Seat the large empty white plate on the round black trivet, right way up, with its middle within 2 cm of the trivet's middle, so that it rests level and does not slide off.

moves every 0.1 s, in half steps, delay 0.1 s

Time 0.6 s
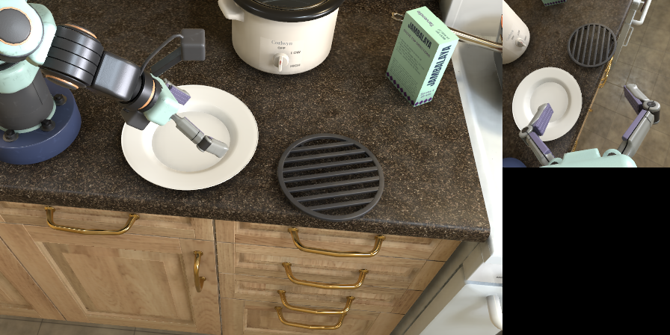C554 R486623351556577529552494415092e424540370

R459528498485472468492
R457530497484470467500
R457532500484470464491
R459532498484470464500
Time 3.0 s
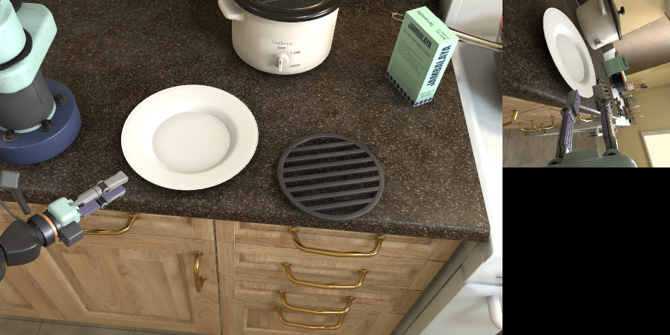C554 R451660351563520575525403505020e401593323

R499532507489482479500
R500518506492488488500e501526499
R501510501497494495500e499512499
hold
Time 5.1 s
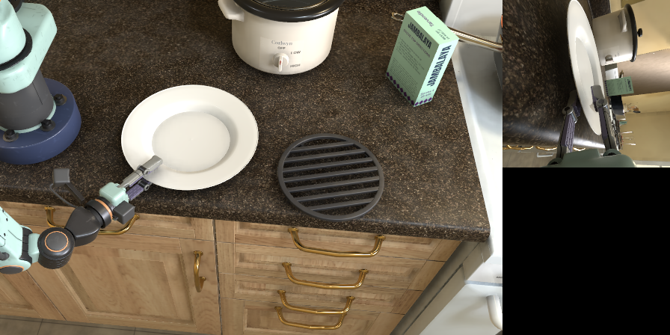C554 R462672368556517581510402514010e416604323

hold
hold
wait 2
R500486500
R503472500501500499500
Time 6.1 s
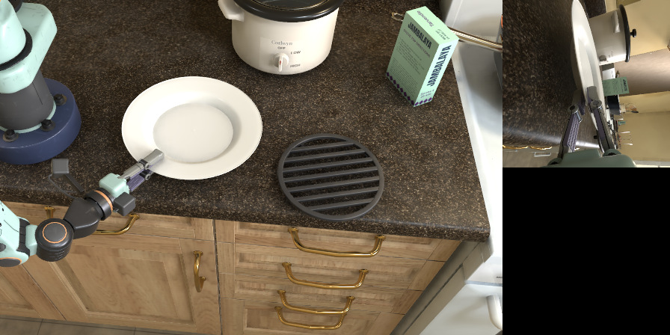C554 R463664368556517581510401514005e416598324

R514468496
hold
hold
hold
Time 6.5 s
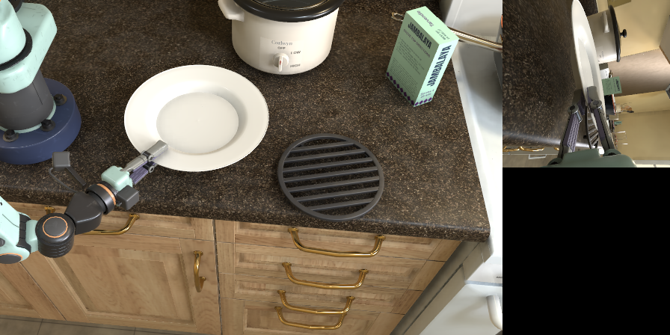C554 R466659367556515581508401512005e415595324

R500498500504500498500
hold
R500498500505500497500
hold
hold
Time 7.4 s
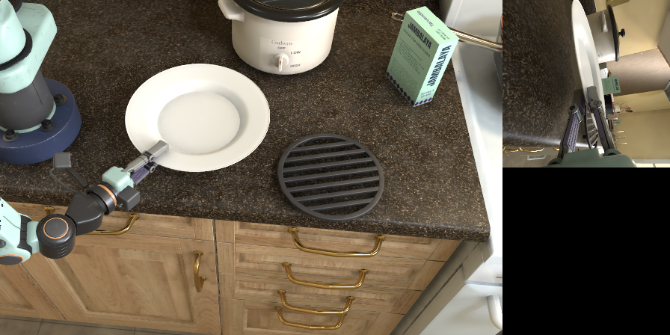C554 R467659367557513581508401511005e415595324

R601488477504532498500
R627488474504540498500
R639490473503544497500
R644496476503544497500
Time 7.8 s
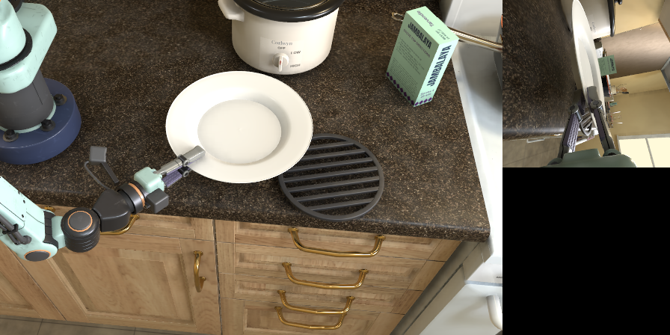C554 R483658363571513569510401509005e418596324

R644504476503544497500
R632520478503540497500
R612534482503534497500
R577544488503522497500
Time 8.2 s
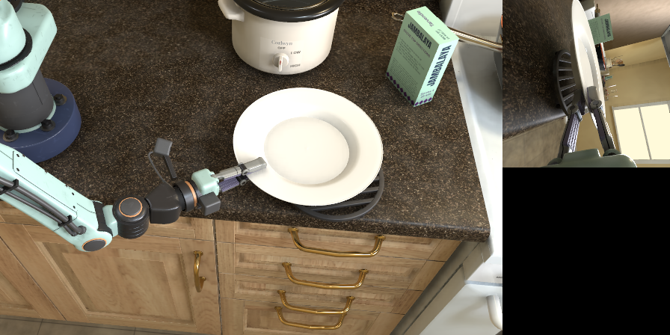C554 R506660360586513550511401506005e426601326

R545548494503512497500
R518542497
R506530500500502497500
R500516500
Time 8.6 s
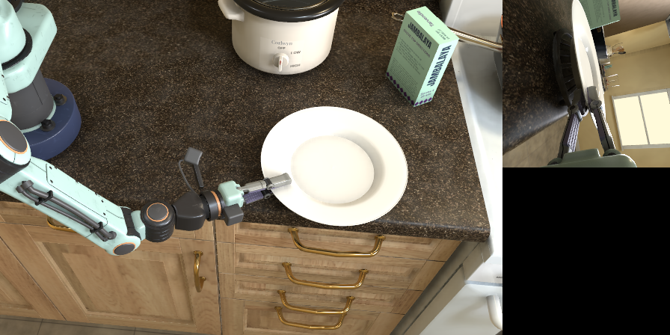C554 R514667358589513543512401505005e431610328

hold
hold
hold
R500500500499500499510
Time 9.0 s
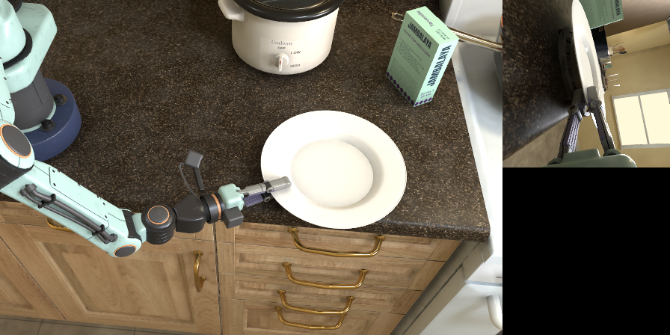C554 R514669359590513543512401506005e432612328

R500500500499500499508
hold
hold
R499504499
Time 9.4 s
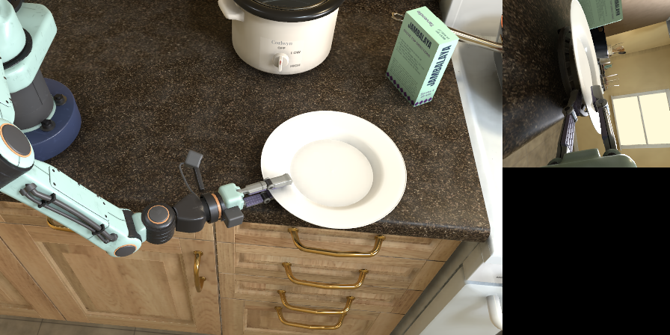C554 R514669358590513542511401506014e432612328

R488500495501500501503
R475498489501500501504
R455494479
R439486470500500500508
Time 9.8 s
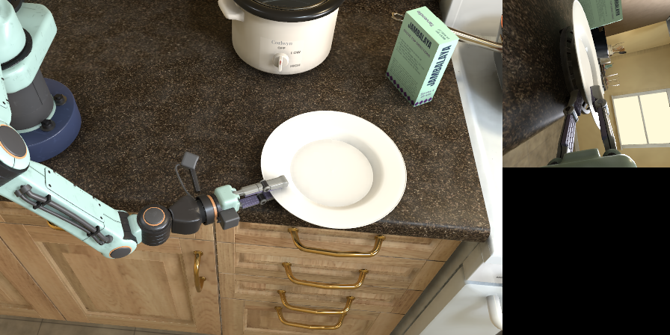C554 R512669357590513543512401506017e431612328

R420472461
R411456456500500500540
R420432461
R440416471500500500538
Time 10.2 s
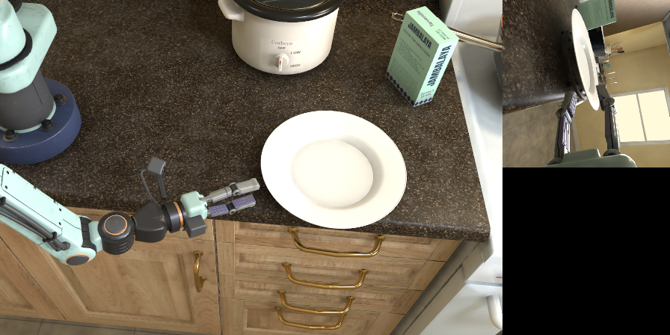C554 R499664351590513542512401506038e422606325

R464418484
R483436493
R494464498
hold
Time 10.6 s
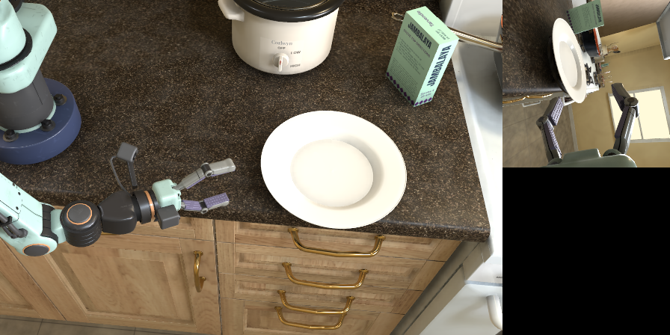C554 R492651348590513542512401506068e415592324

R500496500
hold
hold
hold
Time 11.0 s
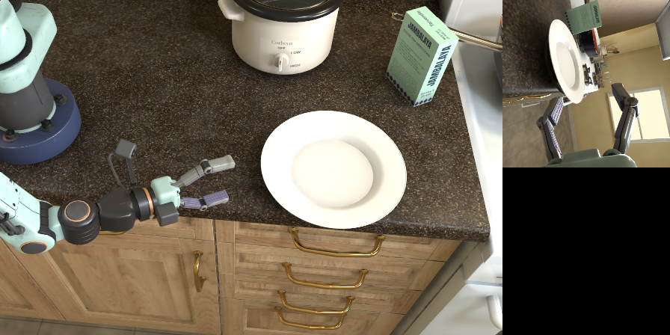C554 R492650348590513542512401506068e415591325

hold
hold
hold
hold
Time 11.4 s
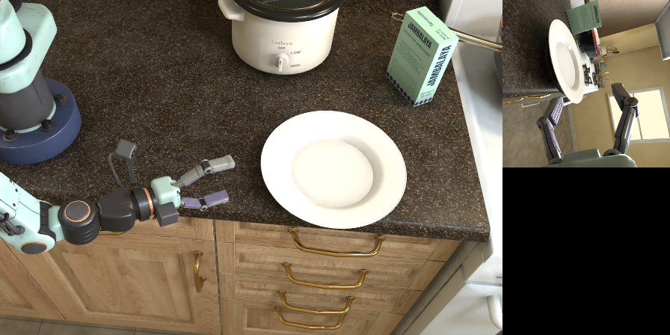C554 R492650348590513542512401506068e415591325

hold
hold
hold
hold
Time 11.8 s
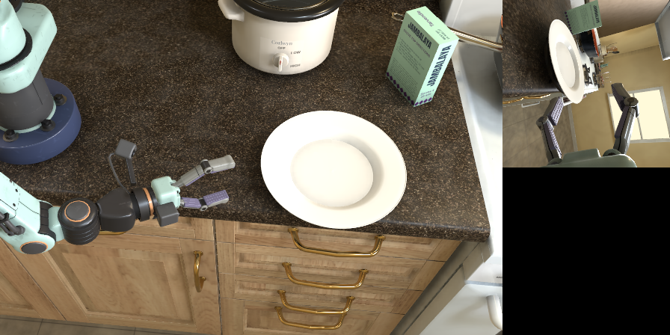C554 R492650348590513542512401506068e415591325

done
